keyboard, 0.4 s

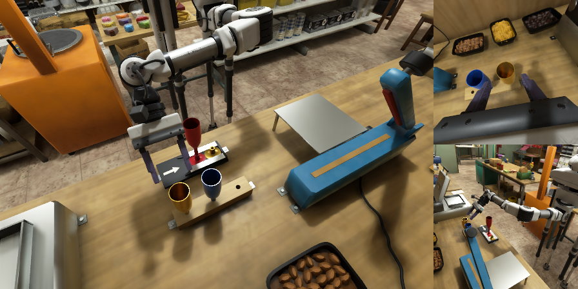R -113 396 250, 31 69 -66, -91 0 -42, 66. Base. Camera 572, -2 77 64, 100 3 0

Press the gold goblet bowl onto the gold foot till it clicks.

> f1
